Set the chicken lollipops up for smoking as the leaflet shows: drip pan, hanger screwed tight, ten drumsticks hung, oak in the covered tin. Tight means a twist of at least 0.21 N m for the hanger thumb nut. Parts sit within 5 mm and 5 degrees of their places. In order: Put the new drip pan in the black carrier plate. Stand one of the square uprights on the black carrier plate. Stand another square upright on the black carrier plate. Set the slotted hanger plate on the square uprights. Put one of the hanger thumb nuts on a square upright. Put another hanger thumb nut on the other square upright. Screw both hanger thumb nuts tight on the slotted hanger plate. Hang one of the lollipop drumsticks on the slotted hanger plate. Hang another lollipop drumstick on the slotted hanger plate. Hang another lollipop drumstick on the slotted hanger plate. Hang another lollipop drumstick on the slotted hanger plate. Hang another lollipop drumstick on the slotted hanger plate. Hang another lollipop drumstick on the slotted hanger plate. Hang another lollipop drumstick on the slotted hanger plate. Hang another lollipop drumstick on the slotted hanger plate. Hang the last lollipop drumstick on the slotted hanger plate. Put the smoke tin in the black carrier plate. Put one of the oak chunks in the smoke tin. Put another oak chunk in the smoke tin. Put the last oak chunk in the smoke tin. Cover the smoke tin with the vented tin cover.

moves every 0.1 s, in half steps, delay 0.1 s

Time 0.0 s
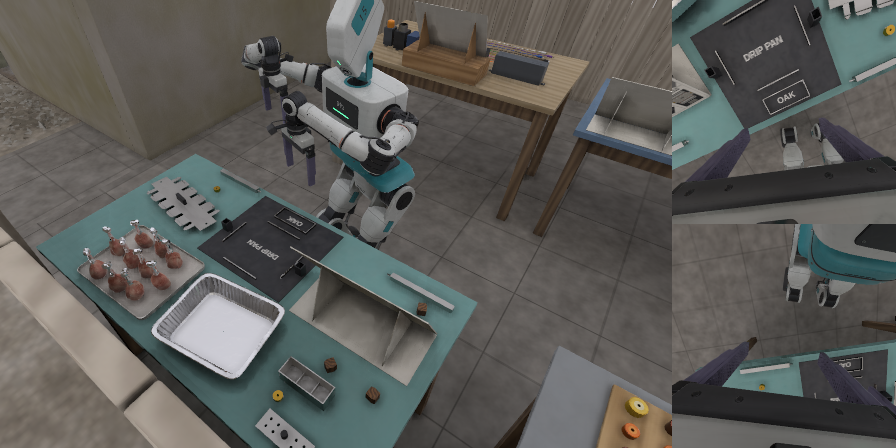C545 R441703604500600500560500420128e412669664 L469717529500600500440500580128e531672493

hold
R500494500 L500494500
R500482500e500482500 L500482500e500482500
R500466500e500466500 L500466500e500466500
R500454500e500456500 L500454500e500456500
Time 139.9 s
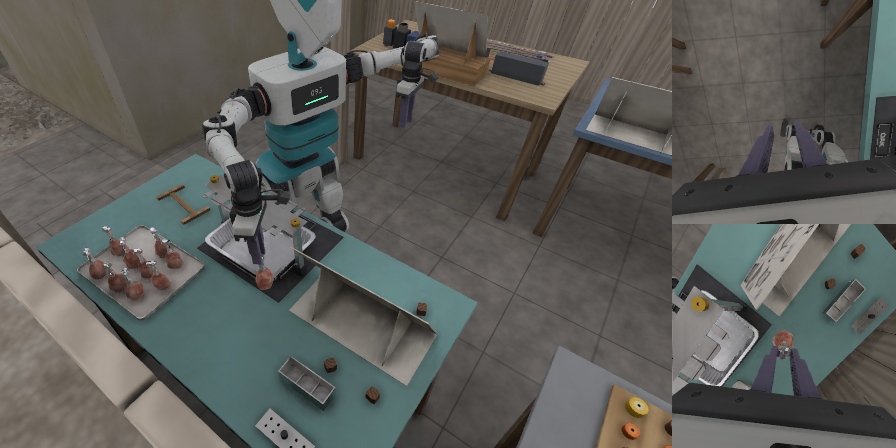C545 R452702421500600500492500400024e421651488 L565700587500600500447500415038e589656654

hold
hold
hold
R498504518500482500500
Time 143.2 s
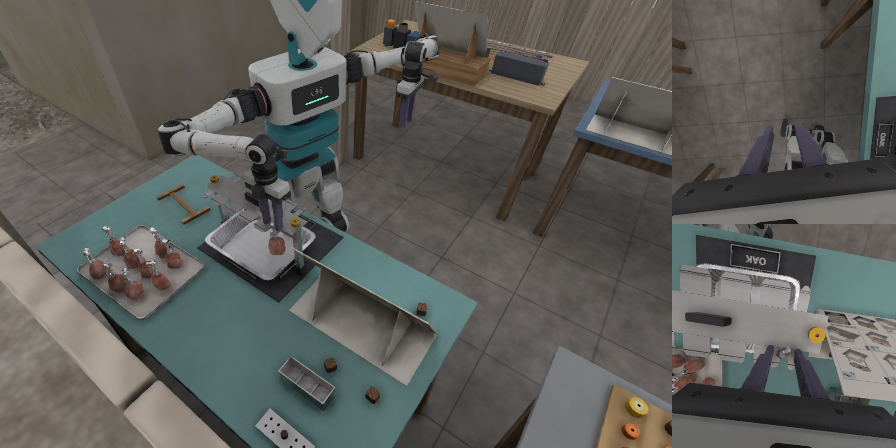C545 R454711462500600499581500442039e387657494 L565700587500600500447500415038e589656654

R432482477497512507500
R403494466497520510500
R382500458498524514500
R376500455496524515500
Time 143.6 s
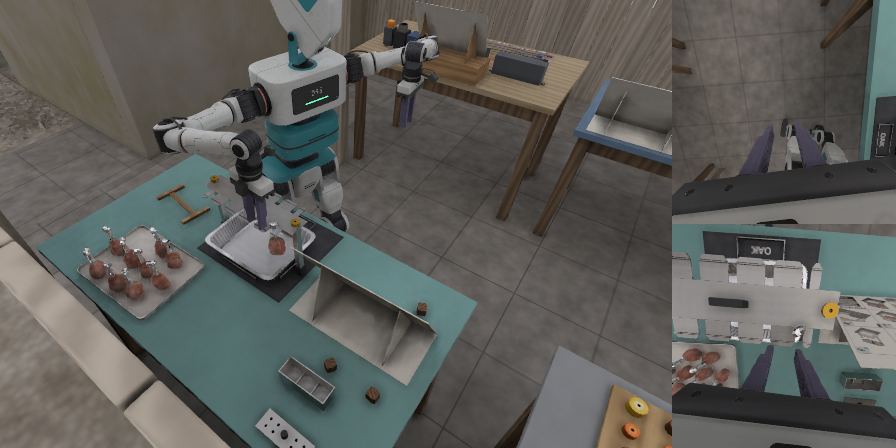C545 R440707457495600498575503434039e382658497 L565700587500600500447500415038e589656654

R376498455496526515500
R374498456496526515500
R374500456493524515500
R374500456492524516500
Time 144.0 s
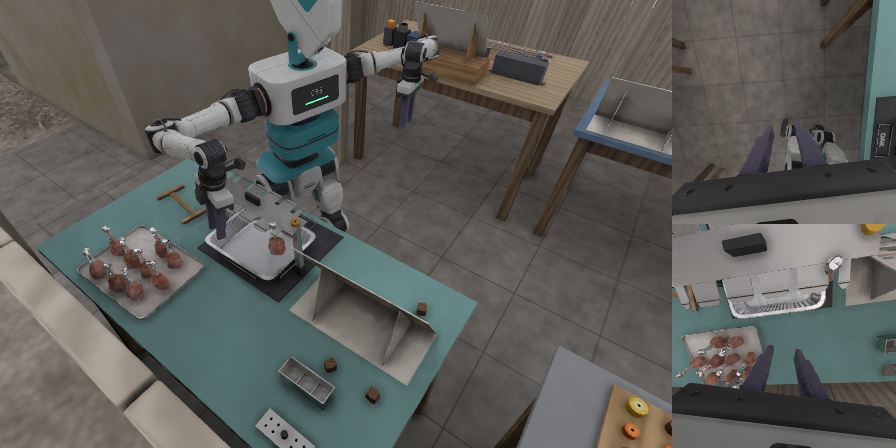C545 R413707447484599498560508421039e374661501 L565700587500600500447500415038e589656654

R375498454492526516500
R375498454492526516500
R373500455492524516500e495498506
R373506455490524517500e498494504
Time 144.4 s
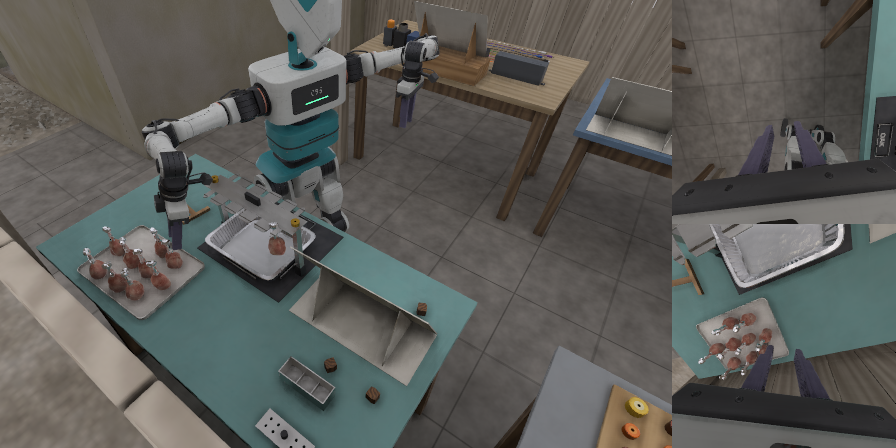C545 R385707438474596497543509410039e370663504 L565700587500600500447500415038e589656654

R376512455489524515500
R384534457487526516500
R395558461488526518500
R419582469487522516500
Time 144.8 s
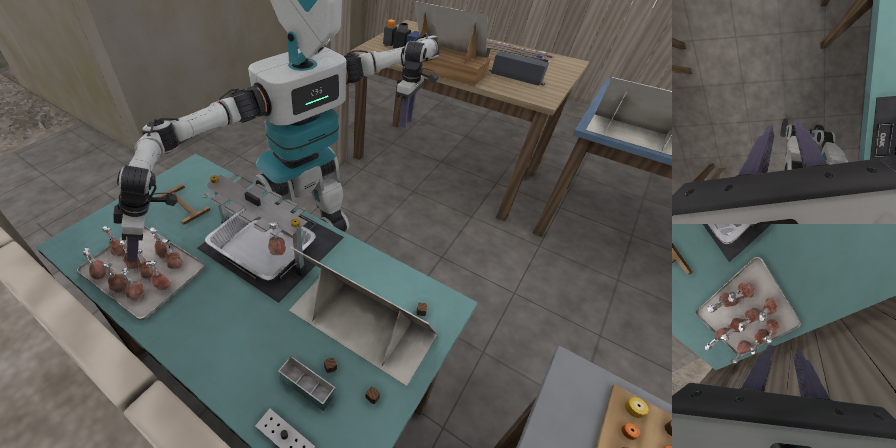C545 R355713428462592497521506402039e372663502 L565700587500600500447500415038e589656654

R446596479488516514500
R469584487491512509500
R487560492493506505500
R499530496497502502500
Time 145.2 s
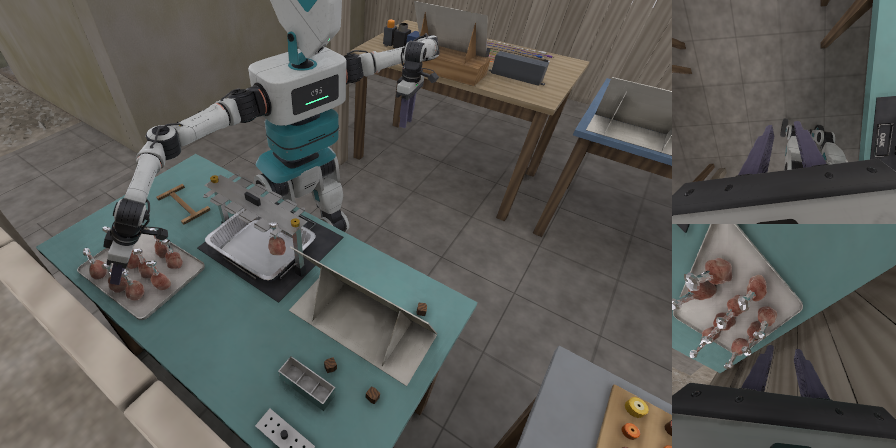C545 R345729424454589497509502400039e373666501 L565700587500600500447500415038e589656654

R500510500
hold
hold
B499500499
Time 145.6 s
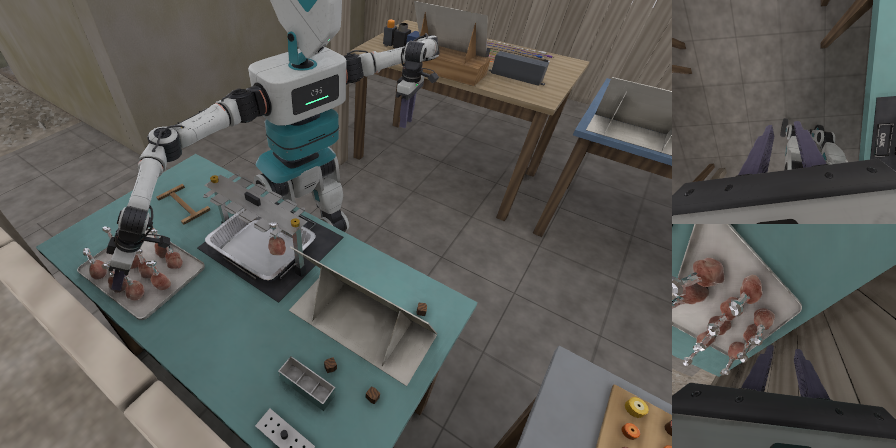C545 R344733424453588496508500400039e373667501 L565700587500600500447500415038e589656654

B496500489
B491500472
R496500501 L497498500 B486501455
R494502502 B482501446
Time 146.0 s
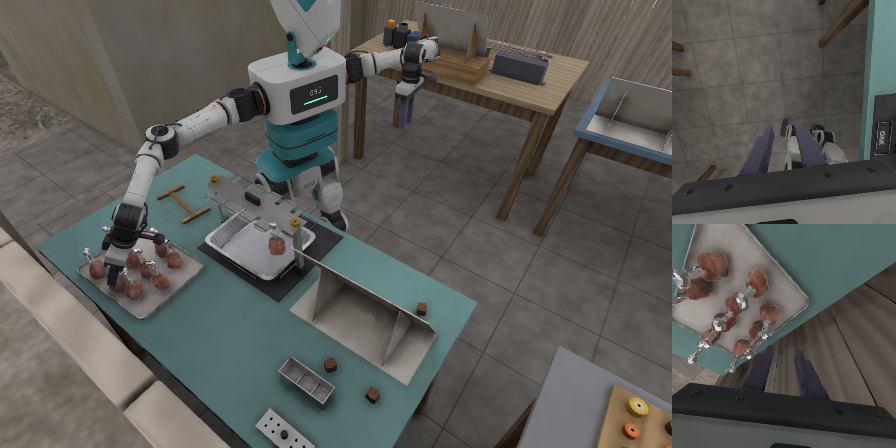C545 R333733433453588499503500400039e363667511 L562701583500600500443500418038e590656647

R497500502 B482501447
L500500500 B486500457
B491500473
R505500497 L503502498
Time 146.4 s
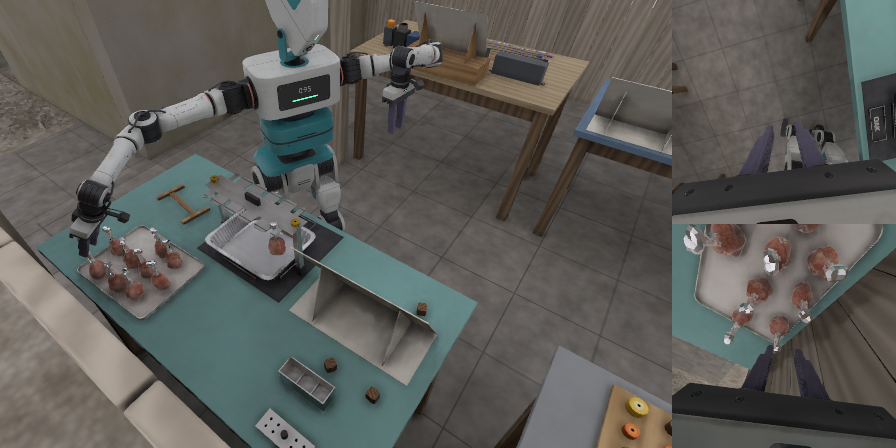C545 R305733457454588505489500401039e349667528 L553700575500600500432500427038e590656636

R507500495 L503502500
hold
R500500500
hold
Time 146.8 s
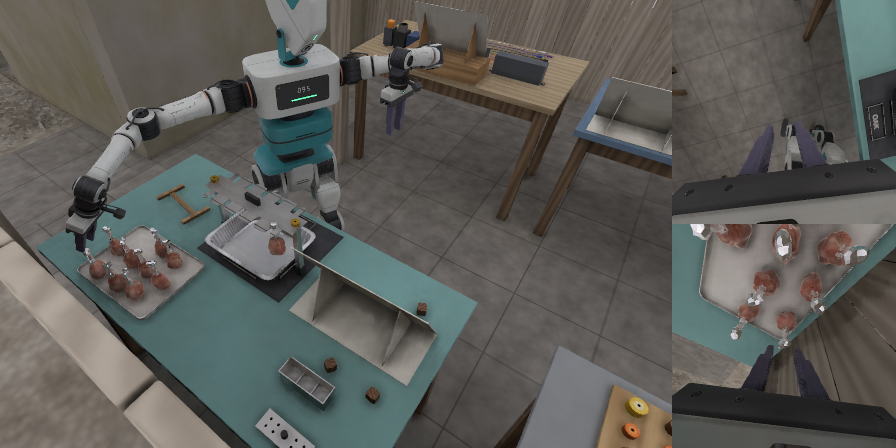C545 R303733460453588506488500401039e347667530 L553700574500600500431500428038e590656635

hold
hold
hold
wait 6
R490518500
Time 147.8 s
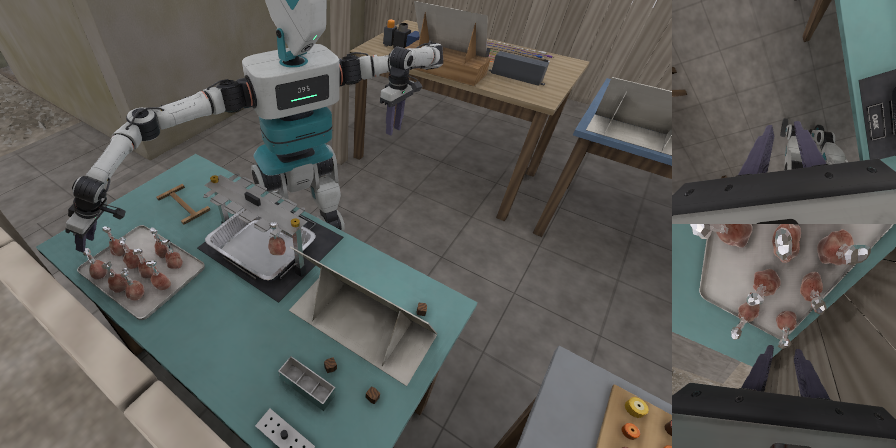C545 R303733460453588506488500401039e347667530 L552700574500600500431500428038e590656635

R478536501
R477542502
R480536502
R488520501
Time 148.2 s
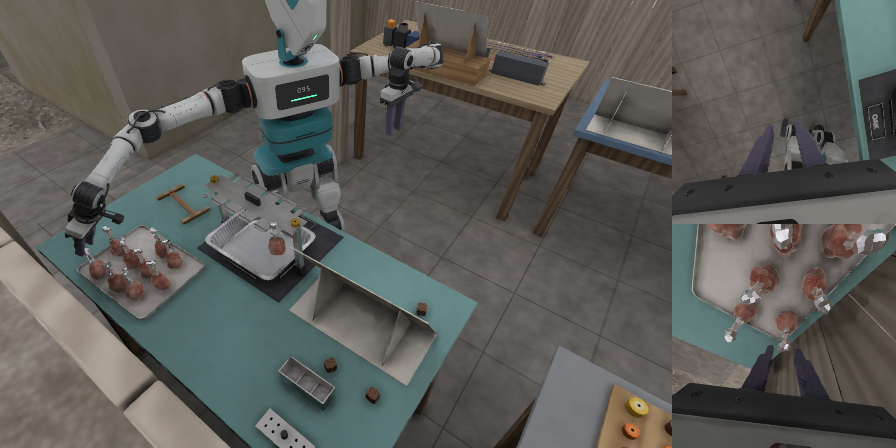C545 R299740460453588506488501401039e349670528 L552700574500600500431500428038e590656635

hold
hold
R500500500
R500500500498500501481
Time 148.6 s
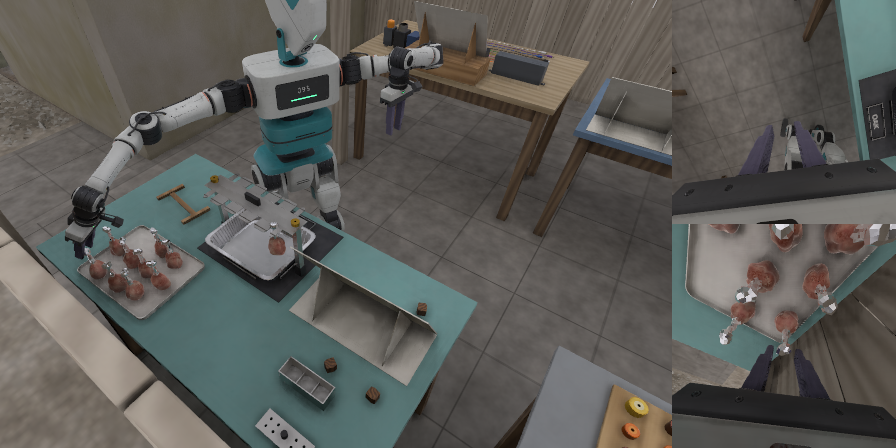C545 R298742460453588506488500401039e349670528 L552700574500600500431500428038e590656635

hold
hold
hold
hold
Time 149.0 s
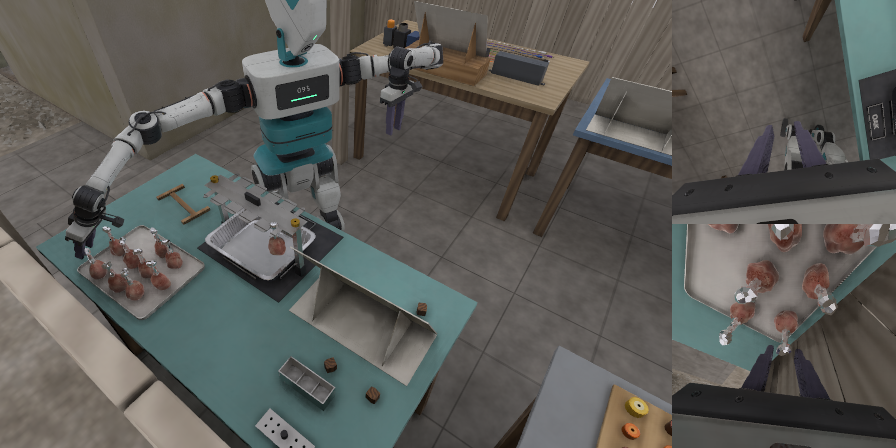C545 R298742460453588505488500401031e348670528 L552700574500600500431500428038e590656635

hold
R500496500
R500478500
R503452500502498499500
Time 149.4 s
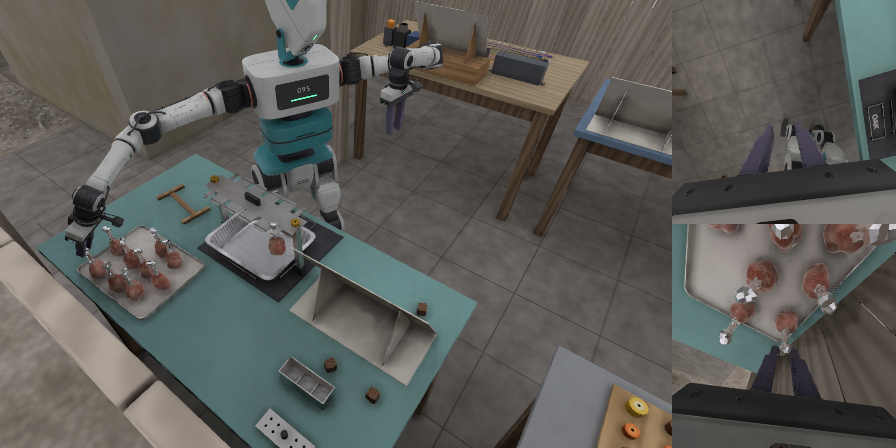C545 R298741460453588506488500401024e348670528 L552700574500600500431500428038e590656635

R507420500500494497500
R514394500500488497500
R532384500500484497500
R550386499502480499500
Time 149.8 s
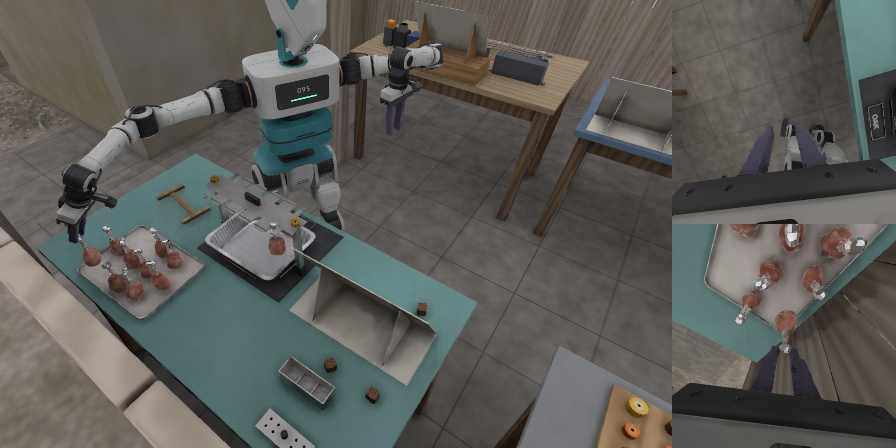C545 R302719460455589502496500400024e345665533 L552700574500600500431500428038e590656635

R575402499502476499500
R598424497500474500500
R615452497500474500500
R625476498502474499500
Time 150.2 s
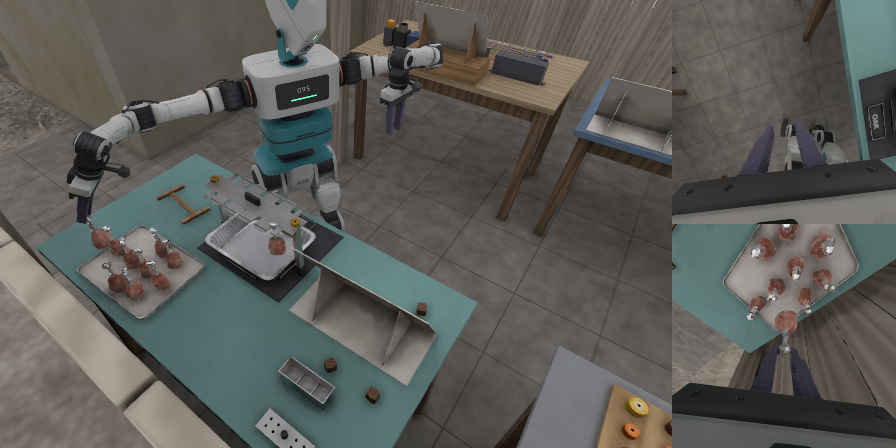C545 R318703460455589494513499401024e343664535 L552700574500600500431500428038e590656635

R631492498502474499500
R634500499502474499500
R634502499502472499500e516486481
R634502499502472499500e522480475
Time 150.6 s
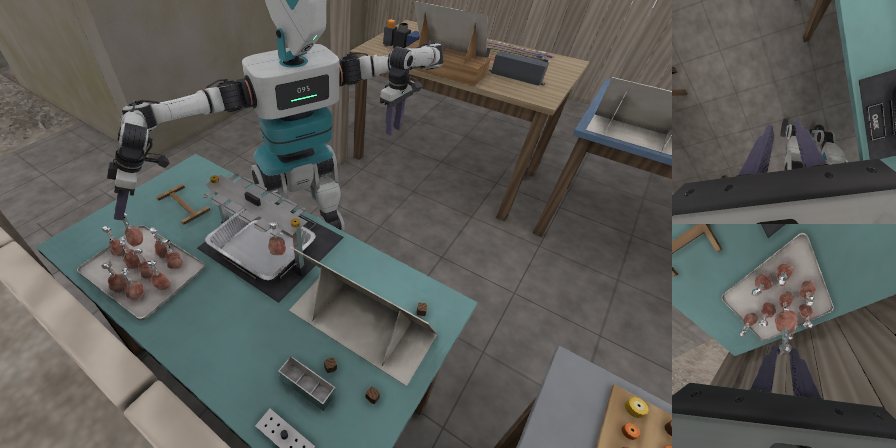C545 R350701459457589484535500406024e344663533 L552700574500600500431500428038e590656635

R634502499500474500500e526478472
R635502501500474500500
R636502499502474499500
R635502498502474499500
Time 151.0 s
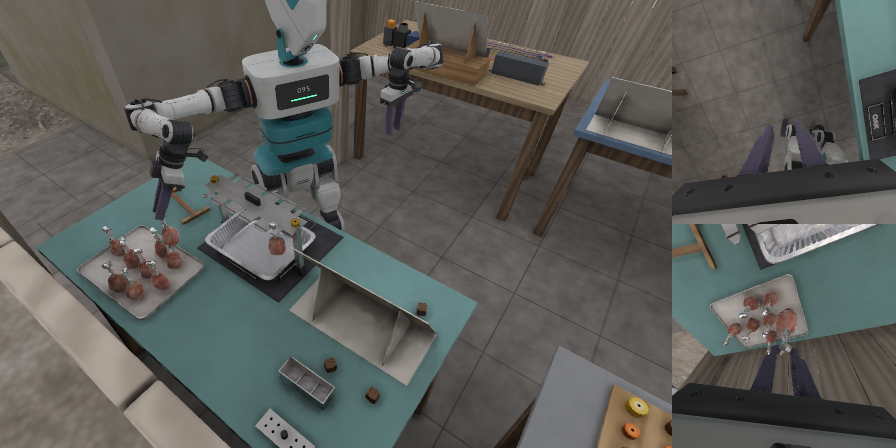C545 R379701459461589476553500415024e352658526 L552700574500600500431500428038e590656635

R634502499500472500500
R632502500500472500500
R632504500499474498500
R629508500499474498500e571478462
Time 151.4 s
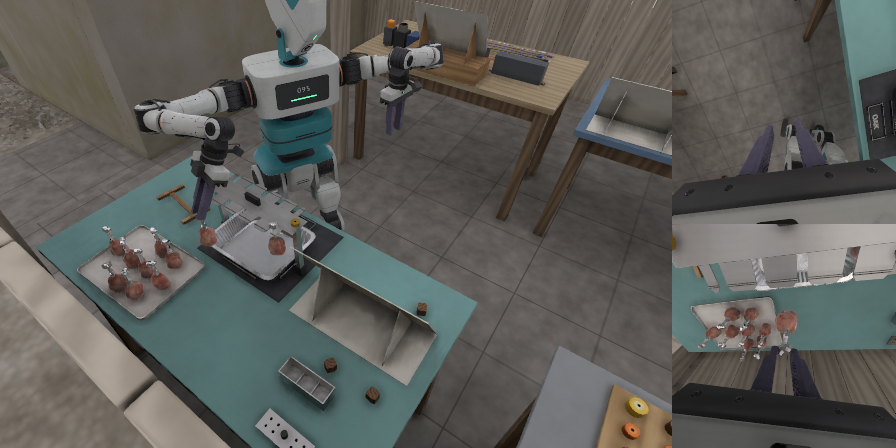C545 R404701459465589469567500426024e362655518 L552700574500600500431500428038e590656635

R622516500500474500500e572482467
R609526499500476500500e565492471
R573536500500482500500
R536536499500488500500
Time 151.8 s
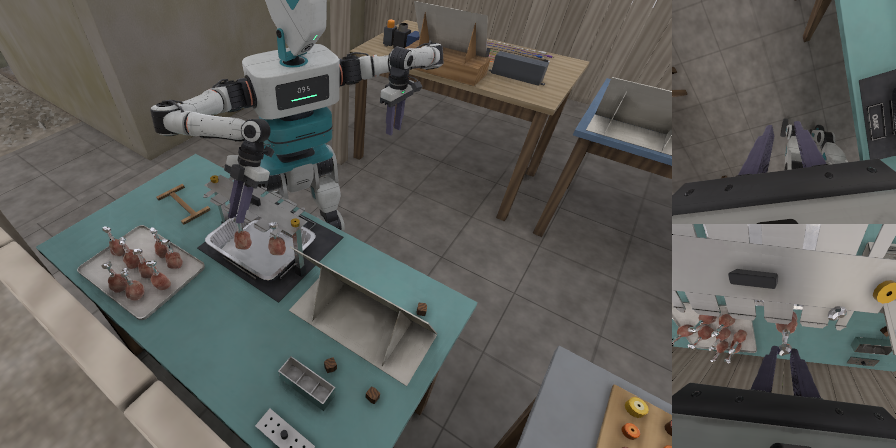C545 R430705459471588463579501439024e378651511 L552700574500600500431500428038e590656635

R512524499
hold
hold
hold
hold
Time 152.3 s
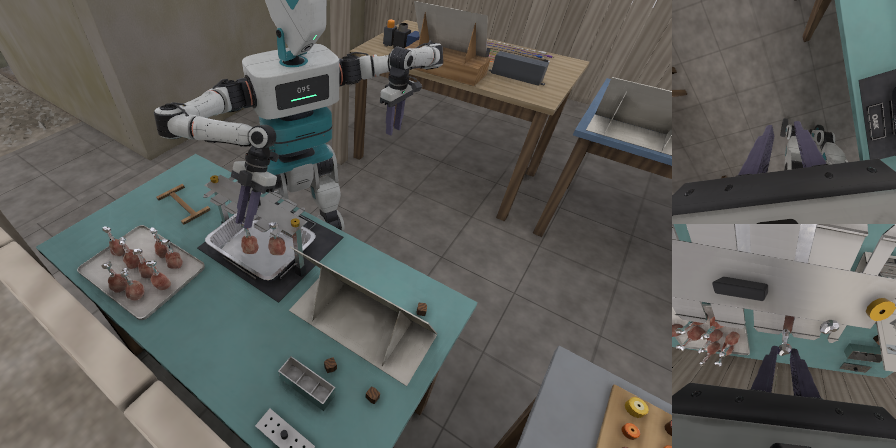C545 R433710459472588462582501442024e380653509 L552700574500600500431500428038e590656635

R511498519
R525498539
R534498549
R534502549500500500500
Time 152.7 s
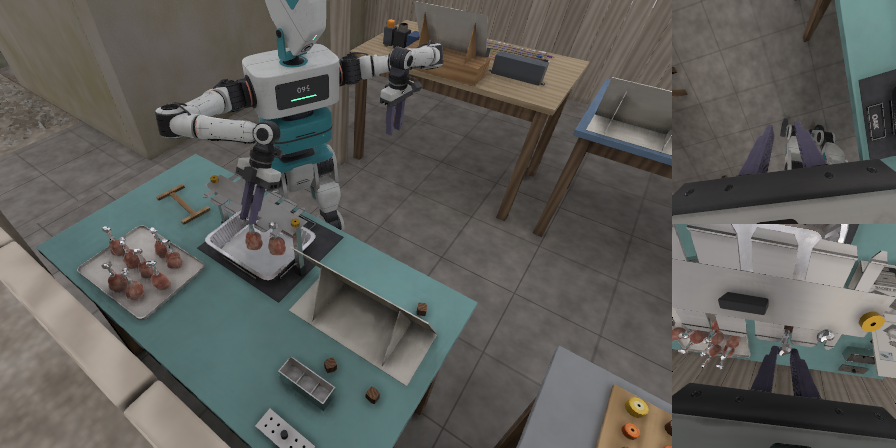C545 R437709466472588462582500442024e382652509 L552700574500600500431500428038e590656635

R524512534
R511520516
R503514505
hold
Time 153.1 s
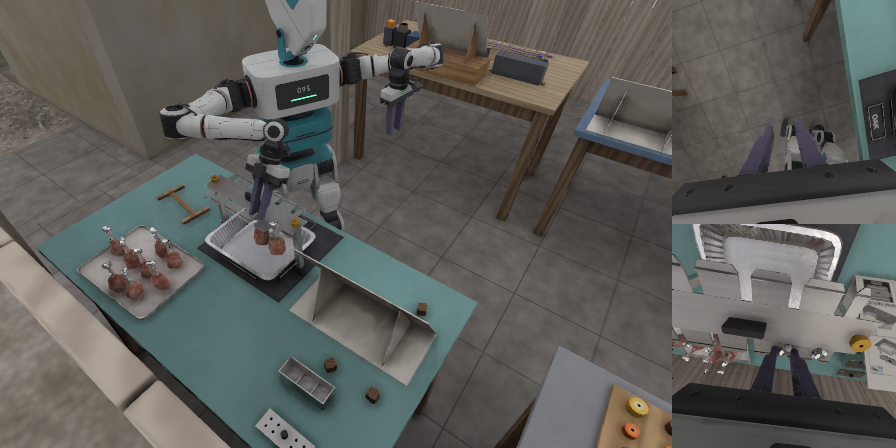C545 R440712471472588462581500442024e385653508 L552700574500600500431500428038e590656635

hold
R501500502500500500515
hold
hold
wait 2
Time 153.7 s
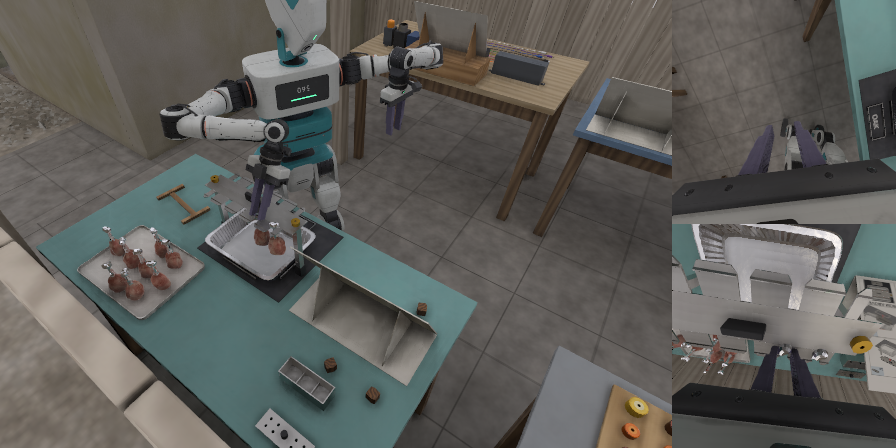C545 R440712471472588462581501442031e385653508 L552700574500600500431500428038e590656635

hold
R500496500
R505480507
R509462513500504497500e505470507
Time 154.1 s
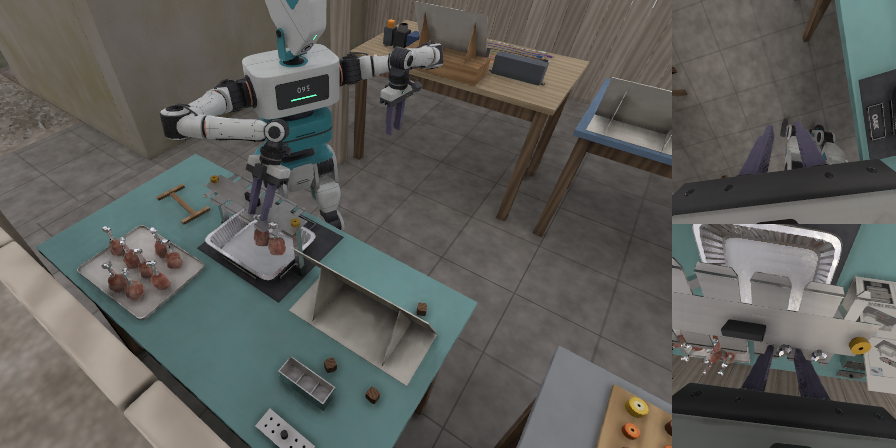C545 R441712471472588462581501442039e385652508 L552700574500600500431500428038e590656635

R499452508497514492500e496458512
R477452499495528486500e481460518
R444462486494552477500e453476523
R415472477494572470500e432496528
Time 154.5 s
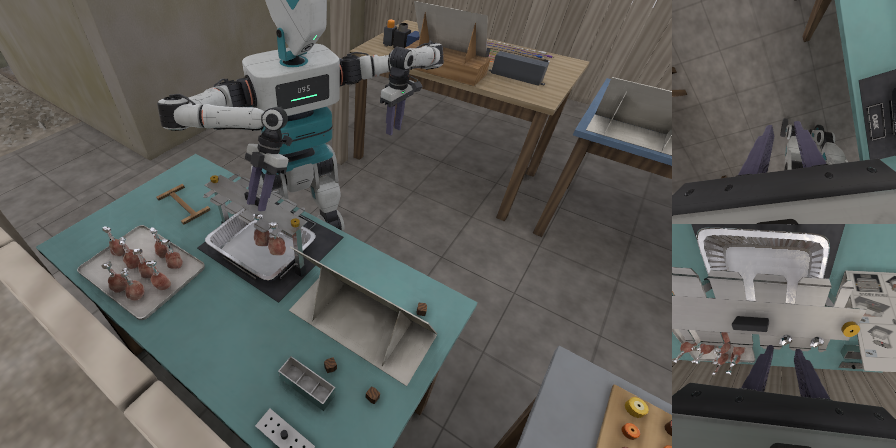C545 R438702472474589464571493430039e380645512 L552700574500600500431500428038e590656635

R397484472493580466500
R391494469493584466500
R388498466491584467500
R385500466490584468500
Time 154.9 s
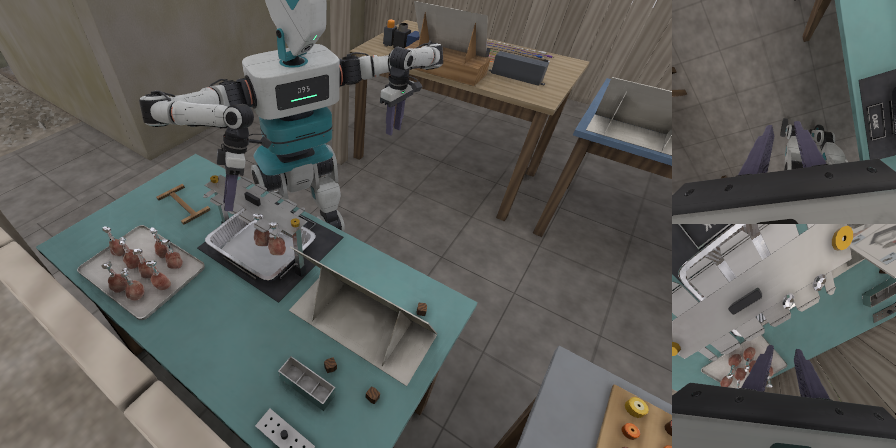C545 R415699466479594475512477404039e363650519 L552700574500600500431500428038e590656635

R383500465492586471500
R381502466497588475500
R385504468499590478500
R389508468501590480500
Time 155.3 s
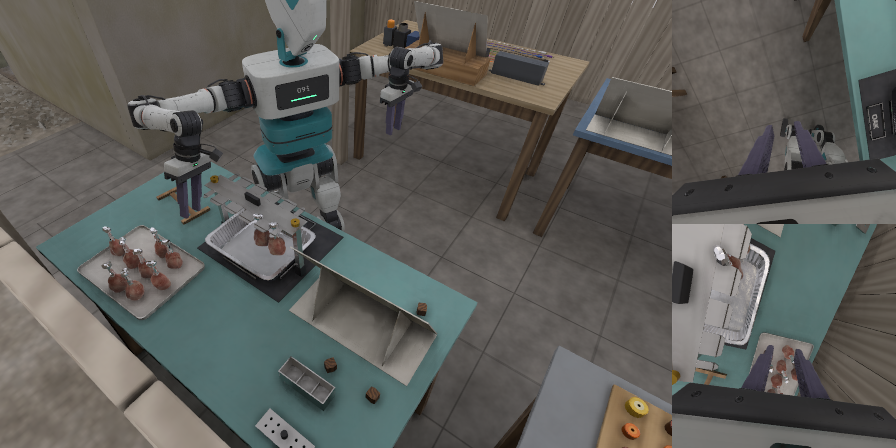C545 R393699459485597482453477415039e354655524 L552700574500600500431500428038e590656635

R396520470502588482500e490504510
R403538473501588484500
R416560474501590484500
R429586479502588486500
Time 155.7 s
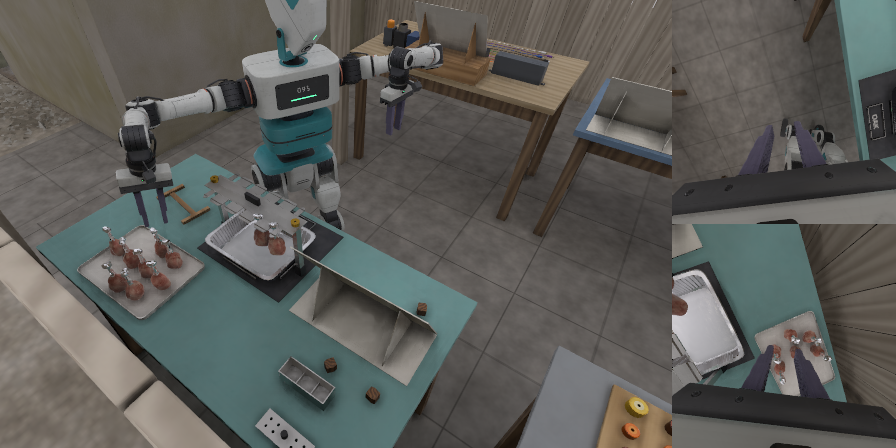C545 R369703453491599492407489465039e352657526 L552700574500600500431500428038e590656635

R450604484505578489500
R470612489504566492500
R485592493501548494500
R493564497500530497500
